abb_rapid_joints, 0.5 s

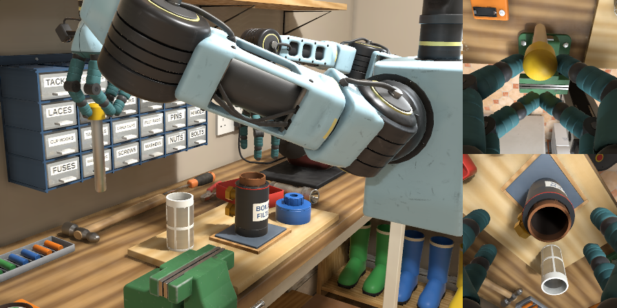R joints 98 34 -84 106 -80 98 112, 429 -87 219, -1 -1 -100, -77 64 0, 85, tips 18 -50 131, 19 51 131, -19 50 131, -19 -51 131. L joints 125 55 -99 89 -70 110 -51, 467 304 349, 0 -1 -100, 5 -100 1, 22, tips 19 19 131, 19 -19 131, -19 -6 127, -19 6 127. Torso joints 728. Base. Camera -144 830 474, 56 -79 -24, -82 -58 1
T_ROB_R: MoveAbsJ [98.1,34.0,-84.3,105.6,-80.5,98.4,112.4], vmax, fine, tool0;
T_ROB_R: g_MoveTo 84.7;
T_ROB_R: Set_thumb [18.2,-50.2,131.0];
T_ROB_R: Set_index [18.6,50.8,131.3];
T_ROB_R: Set_middle [-18.6,50.3,131.3];
T_ROB_R: Set_ring [-18.6,-50.6,131.4];
T_ROB_L: MoveAbsJ [125.5,55.4,-99.1,89.0,-69.8,110.1,-51.4], vmax, fine, tool0;
T_ROB_L: g_MoveTo 21.7;
T_ROB_L: Set_thumb [18.9,19.0,130.6];
T_ROB_L: Set_index [18.6,-18.8,131.0];
T_ROB_L: Set_middle [-18.6,-6.3,126.7];
T_ROB_L: Set_ring [-18.6,5.9,126.8];
Set_torso [728.3];
Set_base [0.0,0.0,0.0];

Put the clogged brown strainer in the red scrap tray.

T_ROB_R: MoveAbsJ [98.4,30.2,-84.7,103.2,-80.9,97.5,121.8], vmax, fine, tool0;
T_ROB_R: g_MoveTo 84.5;
T_ROB_R: Set_thumb [18.3,-50.9,131.8];
T_ROB_R: Set_index [18.6,50.5,131.3];
T_ROB_R: Set_middle [-18.6,50.8,131.6];
T_ROB_R: Set_ring [-18.6,-51.1,131.4];
T_ROB_L: MoveAbsJ [125.6,55.5,-99.0,89.0,-69.7,110.1,-51.4], vmax, fine, tool0;
T_ROB_L: g_MoveTo 6.8;
T_ROB_L: Set_thumb [18.9,5.8,125.7];
T_ROB_L: Set_index [19.6,1.2,123.0];
T_ROB_L: Set_middle [-18.6,-0.5,124.1];
T_ROB_L: Set_ring [-18.6,-0.2,123.7];
Set_base [0.0,0.1,0.0];
